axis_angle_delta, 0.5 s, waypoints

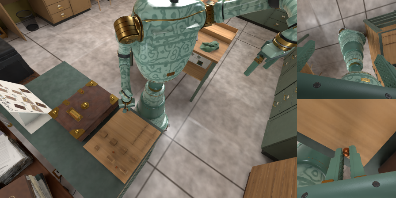R 130 -299 39, 1 0 -100, -26 -96 0, 12. L 445 194 598, 0 0 -100, 0 -100 0, 110. Base. Camera 638 -447 1008, -46 29 -84, 41 91 8

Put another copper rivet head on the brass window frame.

right position: -1.2 -8.7 7.2; rotation: 0.20 0.98 0.02 0.5; gripper: 0.0
left rotation: 0.54 0.83 0.15 0.3
base: 0.0 0.0 0.0
